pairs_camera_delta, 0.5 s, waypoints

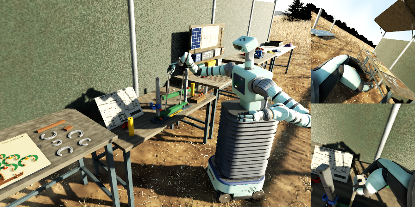R 121 -271 1698, -44 90 4, -60 -32 74, 17, tips 14 18 104, 12 58 105, 5 37 56. L 433 62 989, -87 0 50, 47 -32 82, 33, tips 12 -16 104, 20 -62 106, 5 -62 105. Base. Camera 883, -2 -91 -41

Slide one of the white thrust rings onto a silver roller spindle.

R: position x=-1 y=+15 z=+3 rotation rx=+0.5 ry=+0.0 rz=-0.1 grip=-16 thumb thumb_x=+0 thumb_y=+5 thumb_z=-1 index index_x=+1 index_y=-5 index_z=-1 middle middle_x=+0 middle_y=+0 middle_z=+1 | L: position x=+0 y=+0 z=+0 rotation rx=-0.1 ry=+0.0 rz=+0.0 grip=+1 thumb thumb_x=+0 thumb_y=+0 thumb_z=+0 index index_x=+0 index_y=+1 index_z=+0 middle middle_x=+0 middle_y=+0 middle_z=+0 | base forward=+0 left=+0 turn_left=+0.0
